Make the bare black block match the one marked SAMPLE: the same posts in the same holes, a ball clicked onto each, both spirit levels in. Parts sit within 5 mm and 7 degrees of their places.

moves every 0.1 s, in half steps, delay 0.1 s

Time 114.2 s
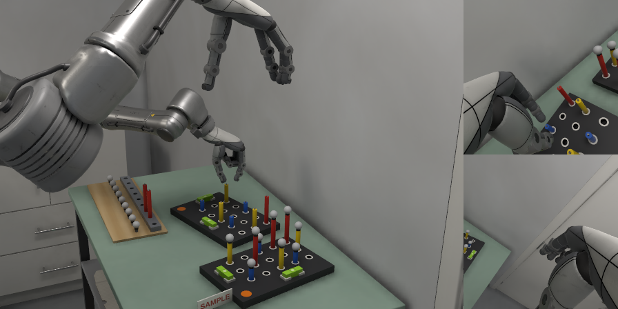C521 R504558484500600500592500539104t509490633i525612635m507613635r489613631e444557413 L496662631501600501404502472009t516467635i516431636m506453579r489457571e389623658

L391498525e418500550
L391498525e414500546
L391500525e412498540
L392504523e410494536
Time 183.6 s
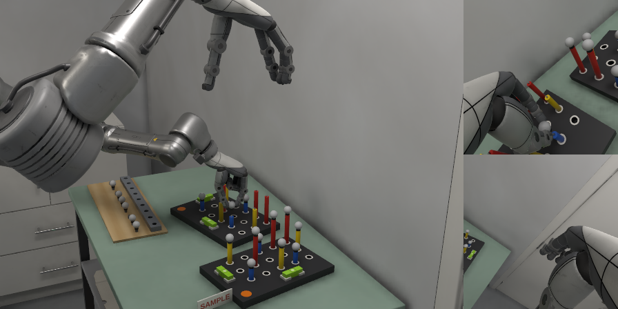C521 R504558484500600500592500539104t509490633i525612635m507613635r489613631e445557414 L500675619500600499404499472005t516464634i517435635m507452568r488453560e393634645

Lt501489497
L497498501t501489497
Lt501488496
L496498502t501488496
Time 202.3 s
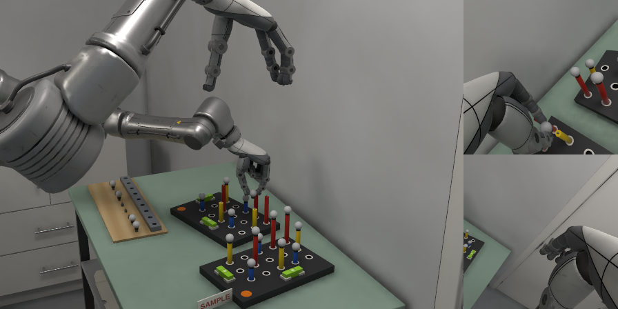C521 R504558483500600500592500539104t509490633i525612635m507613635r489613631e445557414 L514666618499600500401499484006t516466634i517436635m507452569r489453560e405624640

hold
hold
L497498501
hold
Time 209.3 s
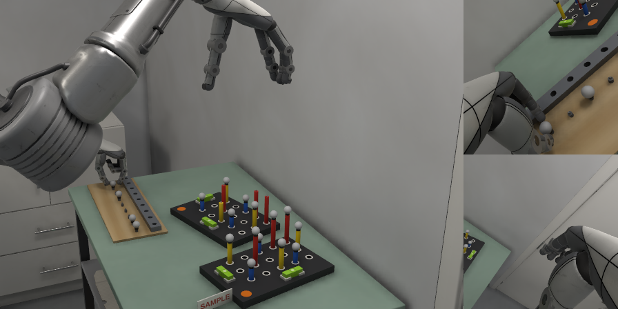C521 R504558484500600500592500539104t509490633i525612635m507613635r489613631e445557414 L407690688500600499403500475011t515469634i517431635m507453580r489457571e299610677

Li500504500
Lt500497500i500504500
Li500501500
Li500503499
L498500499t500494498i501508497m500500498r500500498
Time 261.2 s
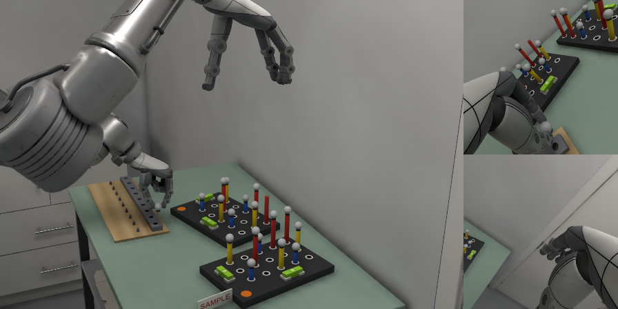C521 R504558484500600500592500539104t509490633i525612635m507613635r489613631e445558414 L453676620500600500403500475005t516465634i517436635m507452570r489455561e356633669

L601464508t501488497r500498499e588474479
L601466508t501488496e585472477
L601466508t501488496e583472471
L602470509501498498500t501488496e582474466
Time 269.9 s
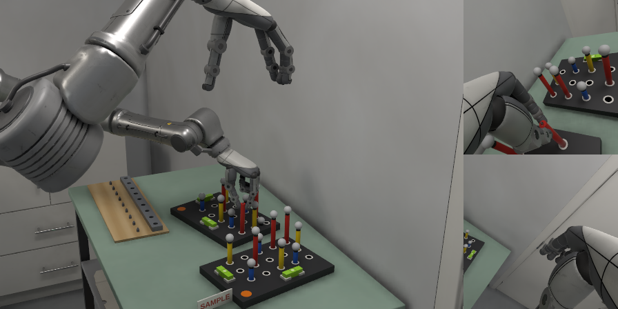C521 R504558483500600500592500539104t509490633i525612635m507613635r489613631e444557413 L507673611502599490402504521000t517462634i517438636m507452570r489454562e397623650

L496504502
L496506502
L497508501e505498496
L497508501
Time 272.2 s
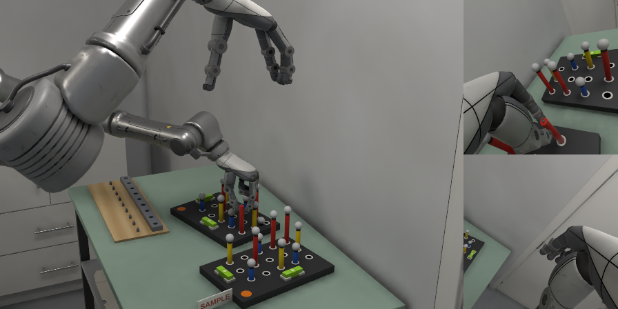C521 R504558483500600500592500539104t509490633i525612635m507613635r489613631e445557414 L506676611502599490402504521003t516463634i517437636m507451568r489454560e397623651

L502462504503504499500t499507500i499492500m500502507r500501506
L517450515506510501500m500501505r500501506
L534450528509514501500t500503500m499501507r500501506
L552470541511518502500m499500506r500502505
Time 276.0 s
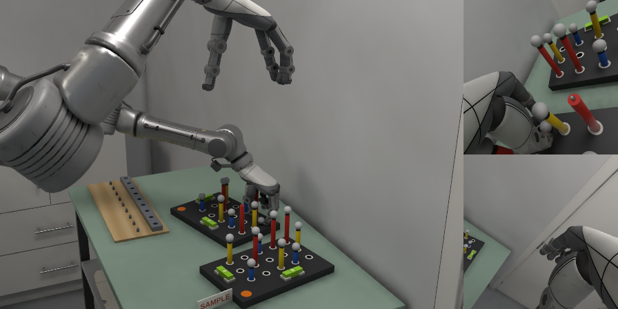C521 R504558483500600500592500539104t509490633i525612635m507613635r489613631e444557413 L520689622500600500408500539007t516466635i517434636m507453580r489457571e412618635

Lt501491497i501510496m500500497r500500497
Lt501487495i502513495
L496488500t501486496m500500496r500500497
L496470500t501486496m500500497r500500497
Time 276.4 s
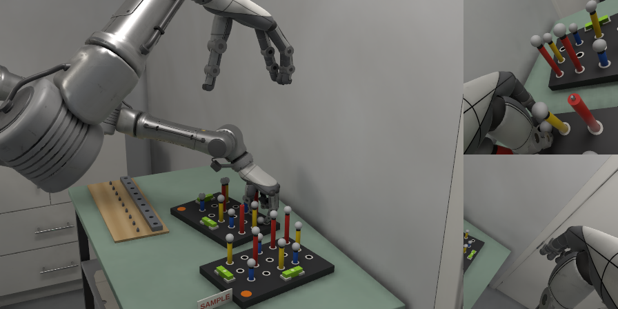C521 R504558483500600500592500539104t509490633i525612635m507613635r489613631e444557413 L520688622500600500408500539005t516466634i517436635m507453578r489457569e412618635

L495444501t501486496m500500497r500500497e501474522
L495422501t501486496m500500497r500500497e500462531
L488414497500498500500t501486496m500500497r500499497
L480424490500494500500t501487496m500500497r500499497
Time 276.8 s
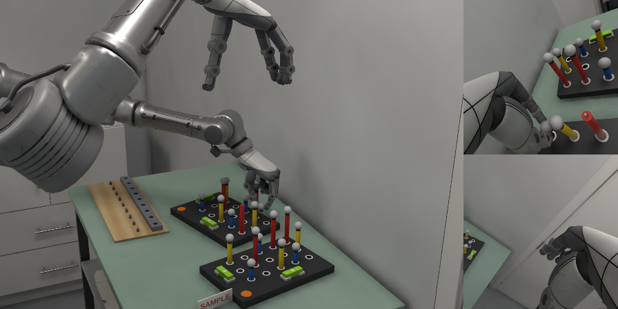C521 R504558483500600500592500539104t509490633i525612635m507613635r489613631e444557413 L520676622500600500408500539005t516465634i517436635m507453574r489456565e410614640

L460442478500490500500t501487496m500500497r500499497
L434466462499486502500t501487496m500500497
L417488452499482502500t501487496m500500497r500499498
L410508447497482501500t501487496m500499497
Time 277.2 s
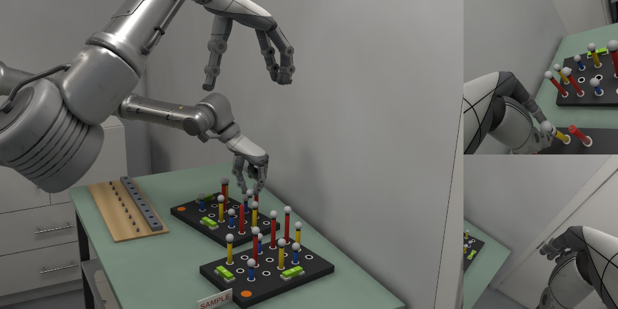C521 R504558483500600500592500539104t509490633i525612635m507613635r489613631e444557413 L510666616500600501405500530005t516465634i517436635m507452570r489455561e403612651

L411526446497482501500t501487496r500498499
L415540448499482502500t501487496
L422556452499482502500t501487496
L430568457499482502500t501487496
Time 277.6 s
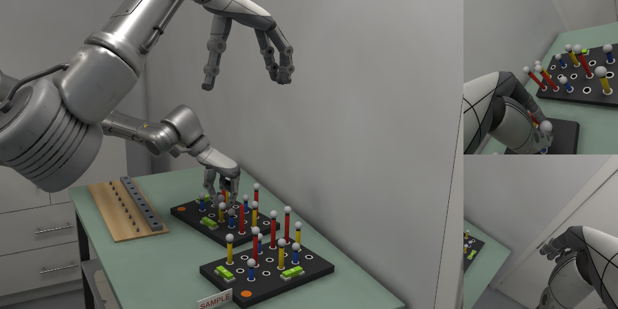C521 R504558483500600500592500539104t509490633i525612635m507613635r489613631e444557413 L494670606501600500402501519006t516465634i517436635m507451568r489453560e392623655

L445576467499484502500t501487496
L464580478500484500500t501487496
L478570489500488500500t501487496e485540474
L489548495t501487496
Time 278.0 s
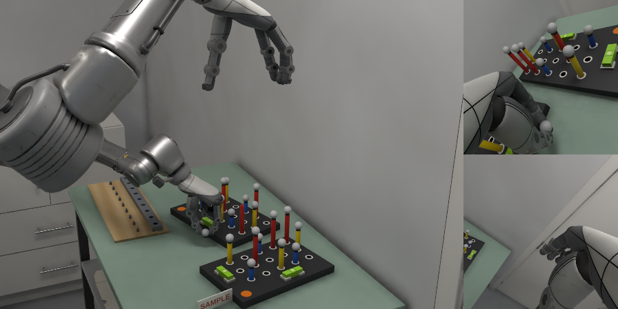C521 R504558483500600500592500539104t509490633i525612635m507613635r489613631e445557414 L483685599500600500400501506006t516465634i517436635m507451568r489453560e384637651

L496528500t501487496
L497516501500500500500t501487496
Lt501487496
L497500501t501487496
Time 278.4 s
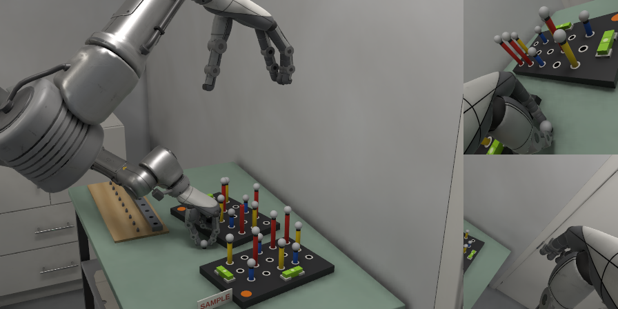C521 R504558483500600500592500539104t509490633i525612635m507613635r489613631e445557414 L482693598500600500400500504006t516465634i517436635m507451568r489453560e382641649

Lt501487496
Lt501487496
Lt501487496
Lt501487496
Lt501487496
L499498502t501487496
Lt501487496
Lt501487496
Lt501487496
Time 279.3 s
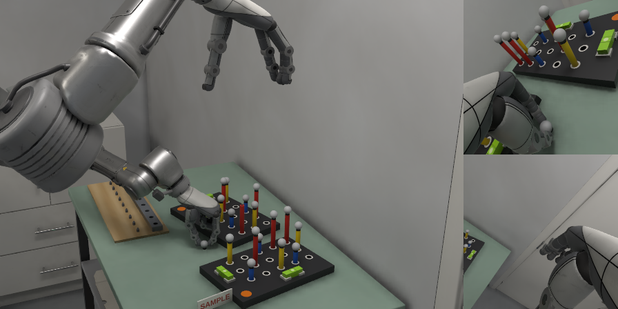C521 R504558483500600500592500539104t509490633i525612635m507613635r489613631e445557414 L482694598500600500400500503006t516465634i517436635m507451568r489453560e382641648

Lt501487496
L497500501t501491498i501508498
Lt500497499i500502499
L497500501t500501500i500499500
hold
L497494501t500501500
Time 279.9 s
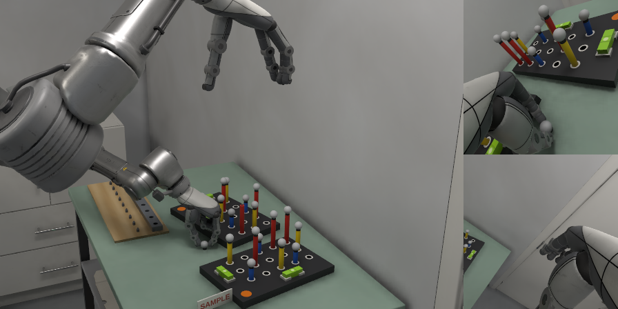C521 R504558483500600500592500539104t509490633i525612635m507613635r489613631e445557414 L482694598500600500400500503008t516467634i517434635m507451568r489453560e382641648

L497480501t500501500i500499500
L501462503t500503500i500497500
L507446507t499504500i499496500
L520436513t500503500i500496500m500500502r500501503
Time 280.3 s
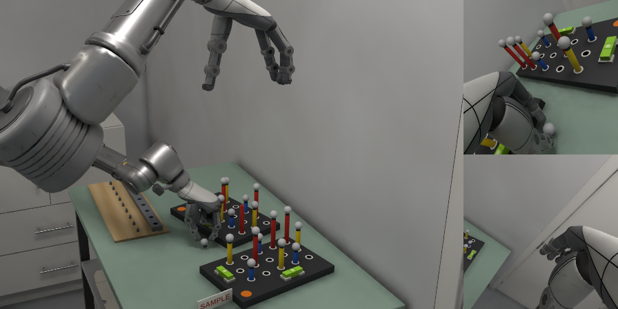C521 R504558483500600500592500539104t509490633i525612635m507613635r489613631e445557414 L483689599500600500400500503011t515469634i517432635m507451568r489453560e383639649

L540430522i500497500m500503505r500501505
L558428531i500498500m500500506r500501506
L569428537m500502506r500501506
L570436538m500500507r500501505e554440496
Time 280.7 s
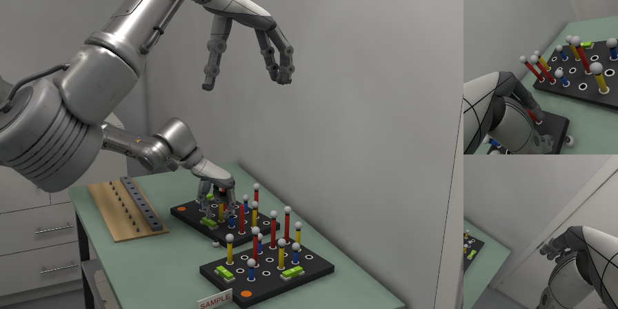C521 R504558483500600500592500539104t509490633i525612635m507613635r489613631e445557414 L491676603500600500400500504014t515471634i517428635m507453572r489454565e390631651

L564452534m500500506r500502504
L551470529
L529492518
L511506509r500500501
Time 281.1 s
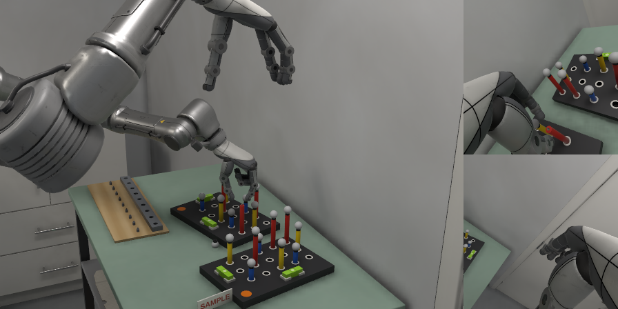C521 R504558483500600500592500539104t509490633i525612635m507613635r489613631e445557414 L506666610500600500400500504014t515471634i517428635m507453579r489456571e399621650

hold
L496502502
hold
hold
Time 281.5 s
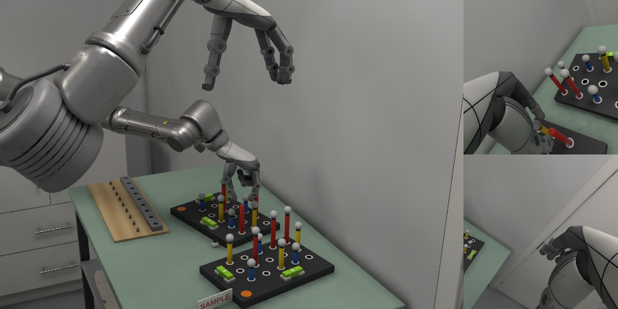C521 R504558483500600500592500539104t509490633i525612635m507613635r489613631e445557414 L507667611500600500400500504015t515471634i517428635m507453580r489456571e400621649

L498516499
L497532498
L496532500
L497522501
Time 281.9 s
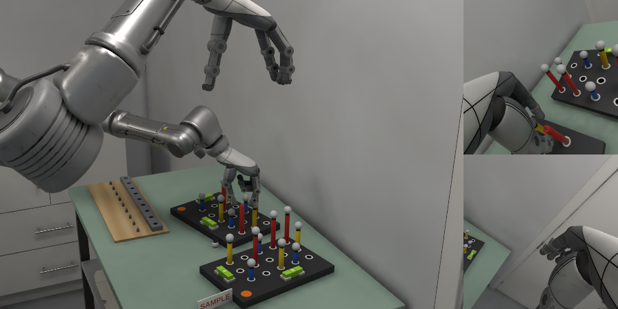C521 R504558483500600500592500539104t509490633i525612635m507613635r489613631e445557414 L507672610500600500400500504015t515471634i517428635m507453580r489456571e400623648

L496512502
hold
hold
hold
Lt501497500i500503500
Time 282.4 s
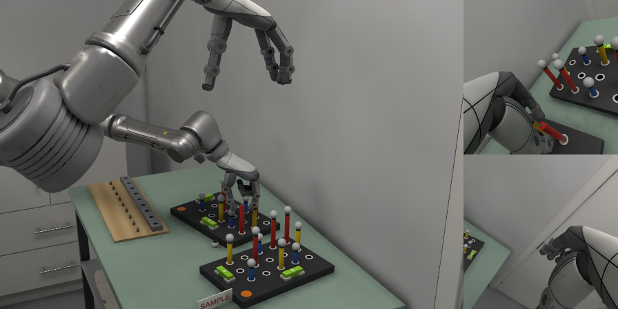C521 R504558483500600500592500539104t509490633i525612635m507613635r489613631e445557414 L506674610500600500400500503015t515471634i517428635m507453580r489456571e399624647

Lt501495500i500505500
hold
Lt501496500i500505500
Lt500497500i500505500
Lt500497500i500505500
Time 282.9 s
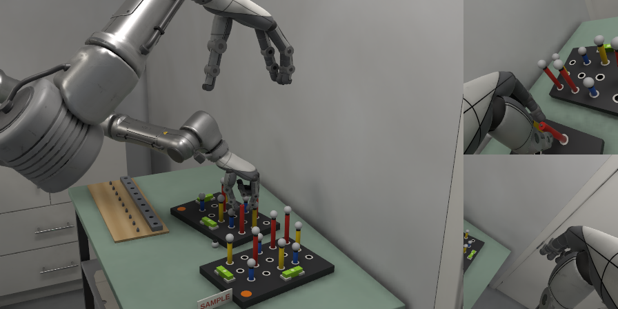C521 R504558483500600500592500539104t509490633i525612635m507613635r489613631e445557414 L506674610500600500400500503007t516466634i517433635m507453580r489456571e399624647

Lt501497500i501505500
Lt501496500i501505500
Lt500501500i500501500
Lt500495499i500506498m500500499r500500499
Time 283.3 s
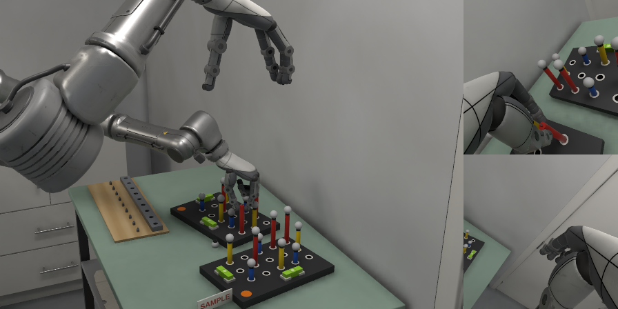C521 R504558483500600500592500539104t509490633i525612635m507613635r489613631e445557414 L506674610500600500400500503002t516463634i517438636m507453580r489456571e399624647

Lt501489496i502511495m500500497r500500497
Lt501485495i502513495
L497490501t501486495m500500497r500500497
L497474501t501486496i502513496m500500497r500500497
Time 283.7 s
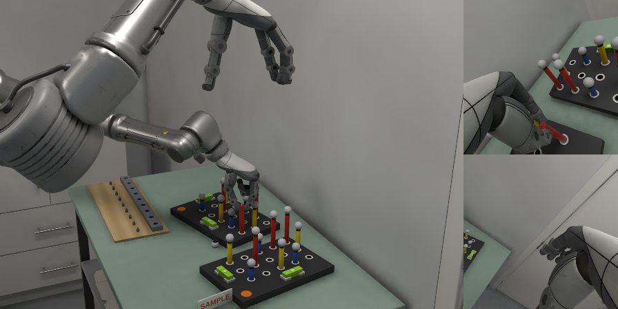C521 R504558483500600500592500539104t509490633i525612635m507613635r489613631e445557414 L506674611500600500400500503000t516462634i517439635m507453577r489456569e399624647

L497452501t501487496i502514495m500500497r500500497
L497430501t501487496m500500497r500500497
L504418505500498500500t501487496m500500497r500499497
L515418514502494501500t501487496m500500497r500499497e526448504
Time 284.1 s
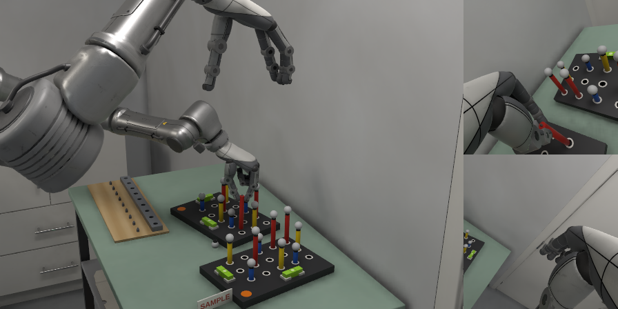C521 R504558483500600500592500539104t509490633i525612635m507613635r489613631e445557414 L507668611500600500400500503000t517462634i517439635m507453574r489456566e400620649

L533436530501492503500t501487496m500500497r500499497
L554462545499492502500t501486496m500500497
L562496552500490500500t501486496m500500497r500499498
L560528551501490498500t501486496m500499498
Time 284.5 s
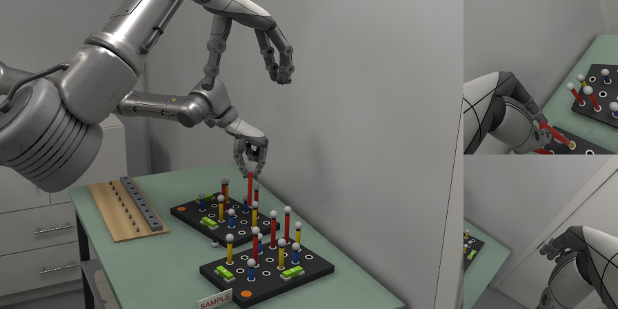C521 R504558483500600500592500539104t509490633i525612635m507613635r489613631e444557413 L512653615499600500400499499000t516462634i517439635m507452571r489455562e406611648

L544552539501492498500t501487495m500499498r499499499
L522566521501494498500t501487495
L505562508502496497500t501487495
L498546503t501487496r500499500
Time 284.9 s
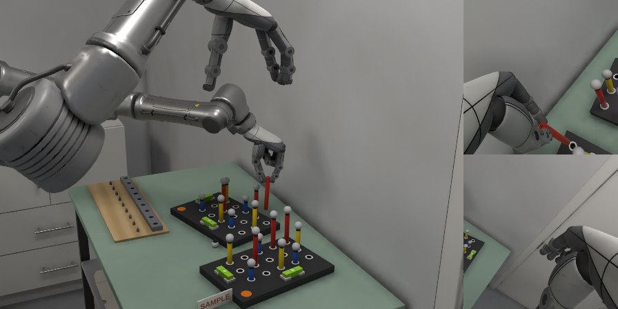C521 R504558483500600500592500539104t509490633i525612635m507613635r489613631e444557414 L524660624499600499400499493000t517462634i517439635m507451568r489454560e412611640

L495526501501498498500t501487496
L496508500t501487496
Lt501486496
Lt501486496
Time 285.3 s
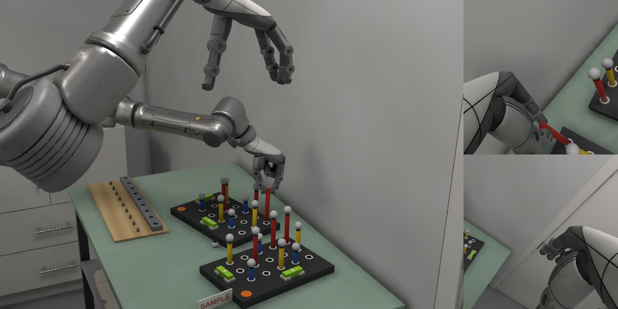C521 R504558483500600500592500539104t509490633i525612635m507613635r489613631e444557413 L524668624499600500400499491001t516462634i517439635m507451568r489453560e411615638

Lt501486496
L495500501t501486496
L493504500t501486495
L493508500t501486495
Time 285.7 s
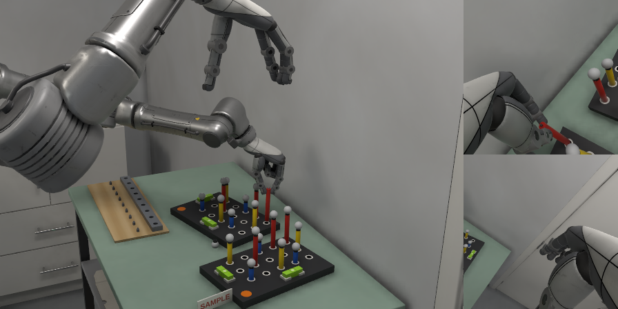C521 R504558483500600500592500539104t509490633i525612635m507613635r489613631e444557413 L524669624500600500400500491000t516462634i517439635m507451568r489453560e411615638

L496510500t501486495
L496510500t501487496
L496508500t501487496
L495506501t501487496
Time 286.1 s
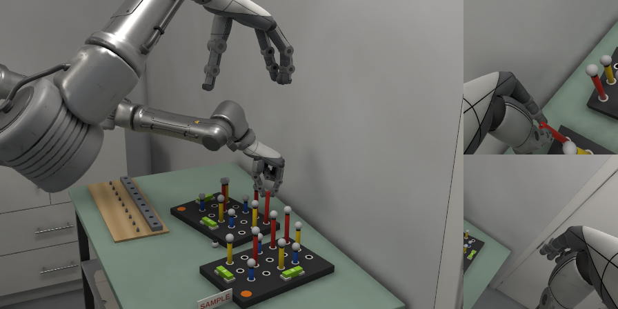C521 R504558483500600500592500539104t509490633i525612635m507613635r489613631e444557414 L524671624500600500400500491000t517462634i517439635m507451568r489453560e411616637

Lt501487496
L497498501t501487496
Lt501487496
L497500501t501487496
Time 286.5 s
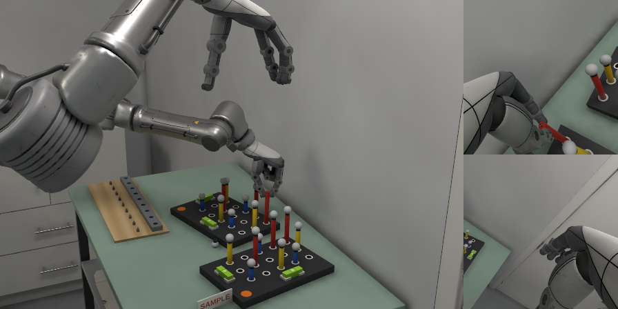C521 R504558483500600500592500539104t509490633i525612635m507613635r489613631e445557414 L524671624500600500400500491000t517462634i517439635m507451568r489453560e411616637

Lt501486495
Lt501486495
Lt501486495
Lt501487496
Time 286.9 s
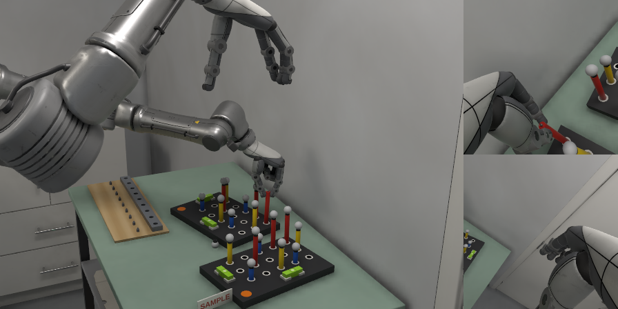C521 R504558483500600500592500539104t509490633i525612635m507613635r489613631e444557414 L524671624500600500400500491000t517462634i517439635m507451568r489453560e411616637

L496496500t501487496
L496492500t501487496
L496488502t501486496
L497486501t501486496
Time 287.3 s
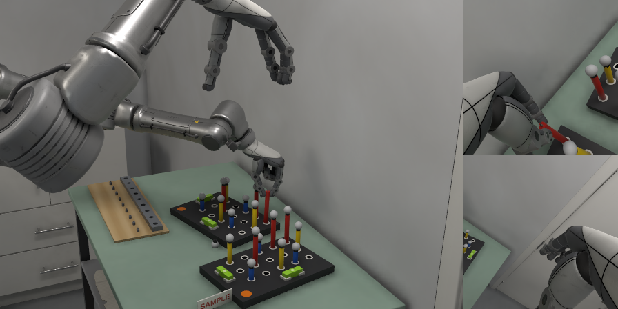C521 R504558483500600500592500539104t509490633i525612635m507613635r489613631e444557414 L524670624500600500400500491001t516462634i517439635m507451568r489453560e411616638

L496488500t501486495
Lt501486495
Lt501486495
Lt501487496
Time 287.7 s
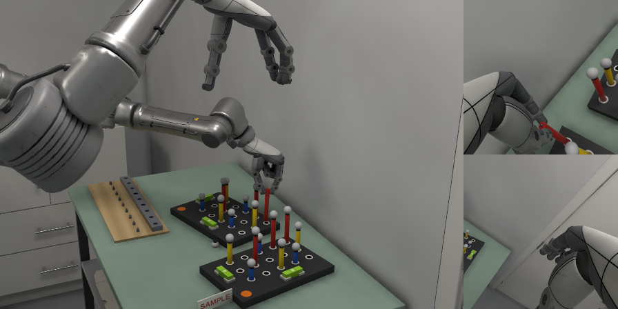C521 R504558483500600500592500539104t509490633i525612635m507613635r489613631e444557413 L524669624500600500400500491000t517462634i517439635m507451568r489453560e411615638

Lt501487496
L496500500t501487496
L492504498t501486495
L492508498t501486495
L493510500t501486495
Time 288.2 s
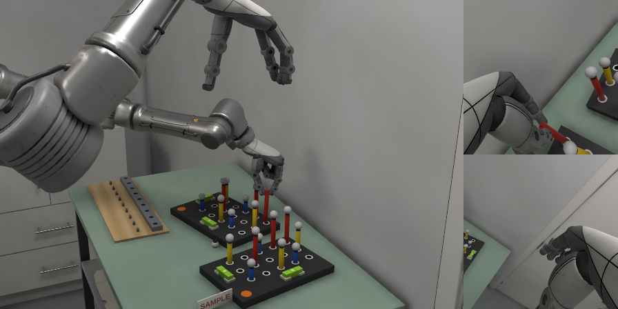C521 R504558483500600500592500539104t509490633i525612635m507613635r489613631e444557414 L523669624500600500400500491000t517462634i517439635m507451568r489453560e411616638

L496508500t501487496
L497506501t501487496
L497506501t501487496
Lt501487496
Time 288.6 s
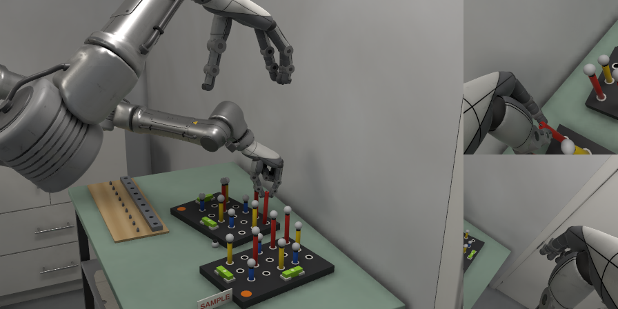C521 R504558483500600500592500539104t509490633i525612635m507613635r489613631e444557414 L523671624500600500400500491000t517462634i517439635m507451568r489453560e410617638

L497498501t501487496
L496500500t501487496
Lt501486496
Lt501487496i502513495
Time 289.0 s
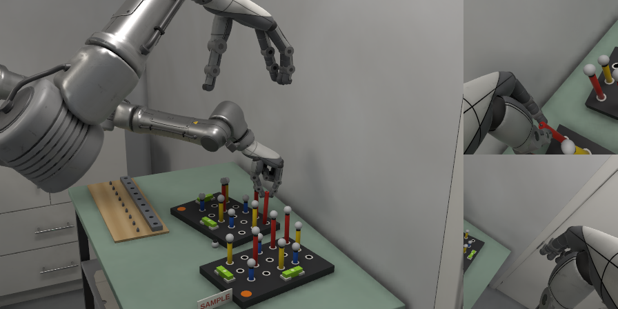C521 R504558483500600500592500539104t509490633i525612635m507613635r489613631e445557414 L523671623500600500400500491000t517462634i517439635m507451568r489453560e410617638

Lt501486495
Lt501486495
Lt501486495
L496496500t501487496
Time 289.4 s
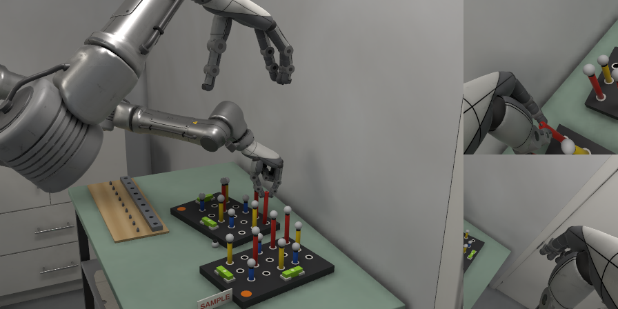C521 R504558483500600500592500539104t509490633i525612635m507613635r489613631e445557414 L523671623500600500400500491000t517462634i517439635m507451568r489453560e410617638

L496490500t501487496
L497488501t501487496
L497486501t501487496
Lt501486496
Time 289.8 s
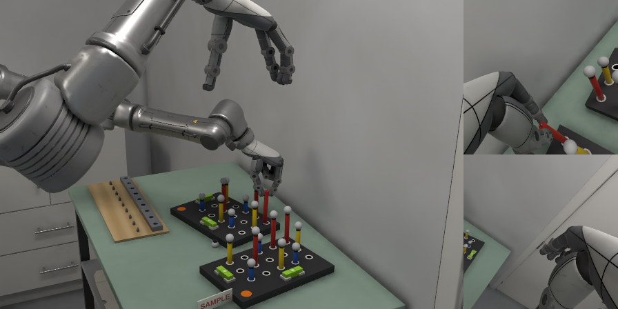C521 R504558484500600500592500539104t509490633i525612635m507613635r489613631e445557414 L523669623500600500400500491001t517462634i517439635m507451568r489453560e410616638

Lt501486496
Lt501486495
Lt501486495
Lt501487495
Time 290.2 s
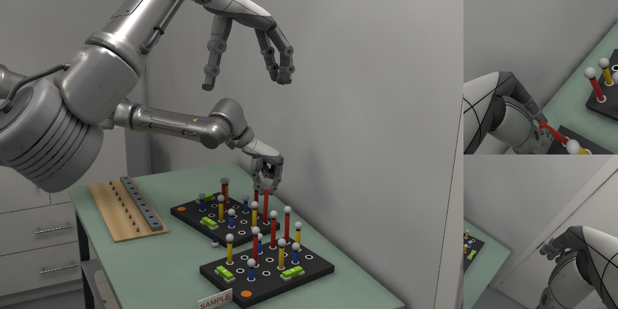C521 R504558483500600500592500539104t509490633i525612635m507613635r489613631e444557413 L523669623500600500400500491000t517462634i517439635m507451568r489453560e410616638

Lt501487496
L495502501t501487496
L495504501t501487496
L495508501t501486496
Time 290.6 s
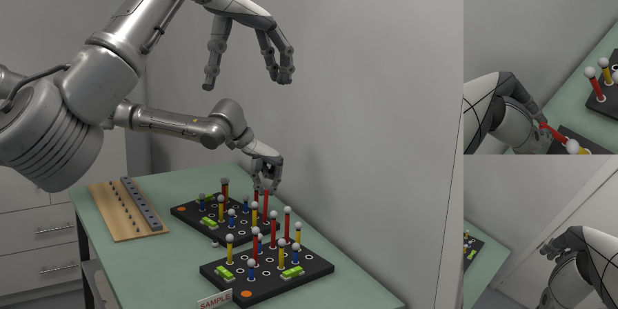C521 R504558483500600500592500539104t509490633i525612635m507613635r489613631e444557414 L523669623500600500400500491001t517462634i517439635m507451568r489453560e410616638

L496508500t501486495
L497508501t501486495
L497506501t501487495
Lt501487496
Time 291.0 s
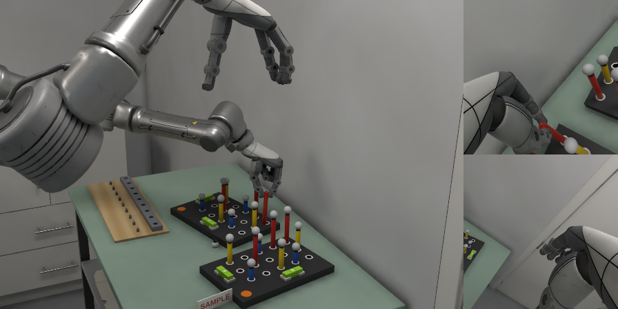C521 R504558483500600500592500539104t509490633i525612635m507613635r489613631e444557414 L523671623500600500400500491000t517462634i517439635m507451568r489453560e410617638

Lt501487496
L496506502t501487496
L496508502t501487496
L497498501t501487496
L496498500t501487496
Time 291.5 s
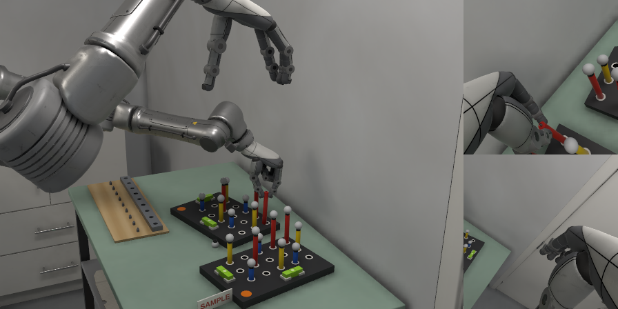C521 R504558483500600500592500539104t509490633i525612635m507613635r489613631e445557414 L523671623500600500400500491000t517462634i517440635m507451568r489453560e410617638

Lt501486496
Lt501486496
Lt501486496
Lt501486496
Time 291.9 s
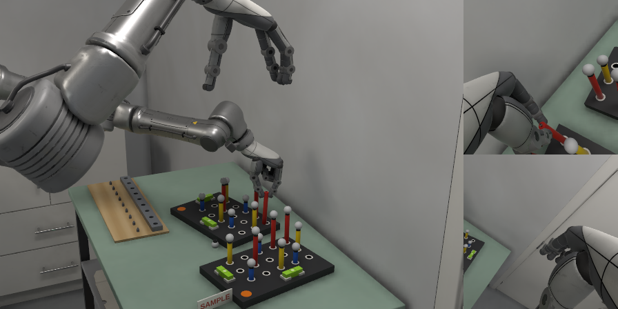C521 R504558483500600500592500539104t509490633i525612635m507613635r489613631e445557414 L523671623500600500400500491001t516462634i517439635m507451568r489453560e410617638

L496500500t501486495
L496496500t501486495
L496492500t501486495
L497488501t501486495
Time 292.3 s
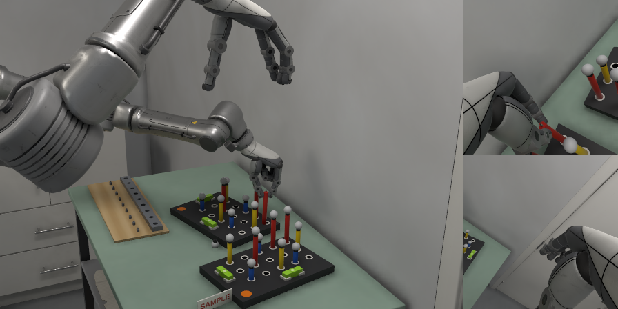C521 R504558483500600500592500539104t509490633i525612635m507613635r489613631e445557414 L523671623500600500400500491000t517462634i517439635m507451568r489453560e410617638

L497486501t501486496
Lt501486496
Lt501486496
Lt501486495
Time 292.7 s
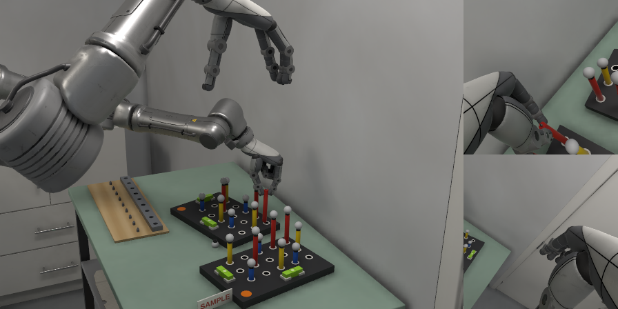C521 R504558483500600500592500539104t509490633i525612635m507613635r489613631e444557414 L523669623500600500400500491001t516462634i517439635m507451568r489453560e410616639

Lt501486495
Lt501486495
L495504501t501486495
L493508500t501486495
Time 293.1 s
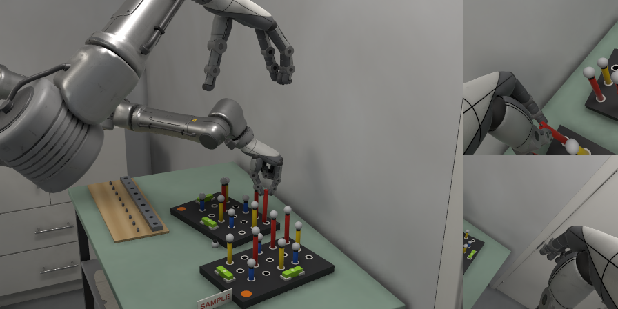C521 R504558483500600500592500539104t509490633i525612635m507613635r489613631e444557414 L523669623500600500400500491000t517462634i517439635m507451568r489453560e410616639

L494508499t501486495
Lt501486496
Lt501486496
Lt501486496
Lt501486495
L496500502t501486495
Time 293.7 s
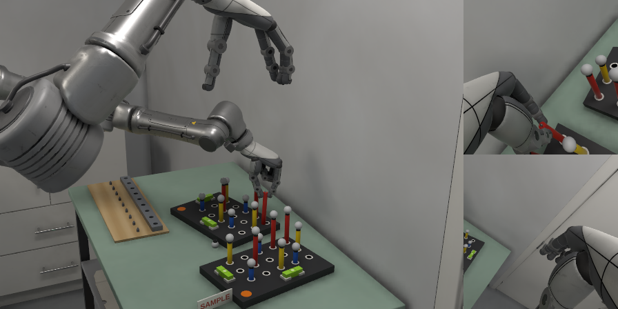C521 R504558483500600500592500539104t509490633i525612635m507613635r489613631e444557414 L522671623500600500400500491000t517462634i517439635m507451568r489453560e410617638

Lt501486495
L497502501t501487495
Lt501487496
L496502500t501487496
Lt501486496
L496502502t501486496
